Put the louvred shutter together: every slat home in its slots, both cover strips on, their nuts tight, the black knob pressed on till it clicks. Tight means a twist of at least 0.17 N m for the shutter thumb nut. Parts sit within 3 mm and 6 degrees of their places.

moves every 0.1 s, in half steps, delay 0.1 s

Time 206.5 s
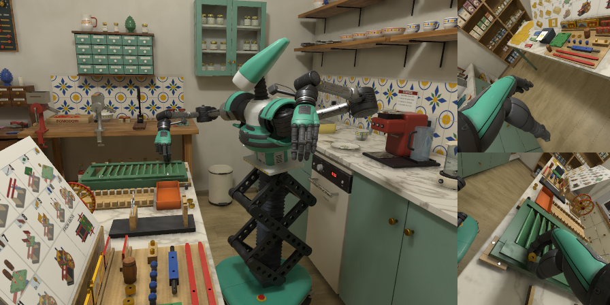C515 R421609637500600500509500400013t511533624i524560625m506562625r490541558l479540553e460566730 L544557481500600500522500598096t515512623i521394624m504394625r487393622l472396602e619528553

R498500499500536500500
R498500499500528500500
R498500499500520500500t513536482r500502499
R498500499500516500500
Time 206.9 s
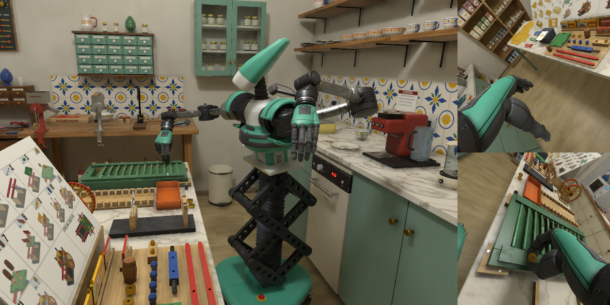C515 R421609637500600500488500401013t510533624i524560625m506562625r490542556l478541551e463565733 L544557481500600500522500598096t515512623i521394624m504394625r487393622l472396602e619528553

R498500499500514500500
R501500498500514500500t515536482i496484493
R501500498500512500500
R501500498500512500500
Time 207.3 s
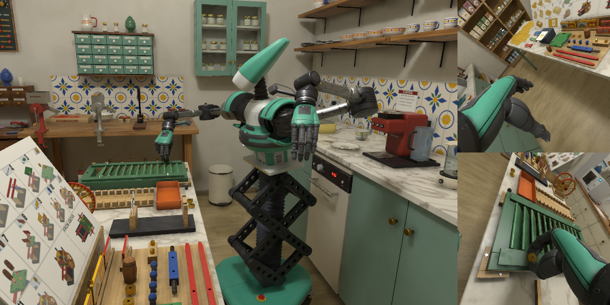C515 R421608637500600500478500402013t509533624i524560625m507562625r490543556l478541551e464564734 L544557481500600500522500598096t515512623i521394624m504394625r487393622l472396602e619528553

R500500500500514500500t517537482
R500500500500514500500
R500500500502514501500
R501500498502514501500
